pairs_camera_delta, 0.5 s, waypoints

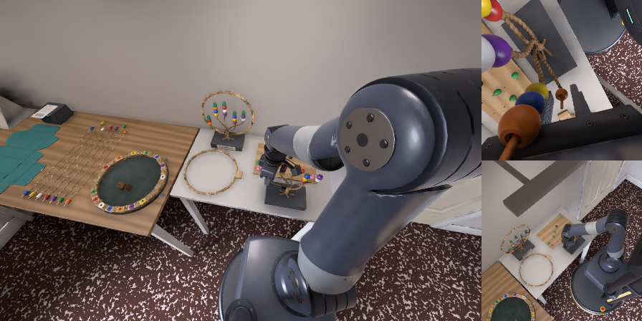R 110 69 667, 0 60 80, -44 72 -54, 32. Base. Camera 714, 0 -59 -81

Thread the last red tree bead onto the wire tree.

position x=+10 y=-42 z=-32 rotation rx=+0.0 ry=+1.2 rz=+1.9 | base forward=+0 left=+0 turn_left=+0.0
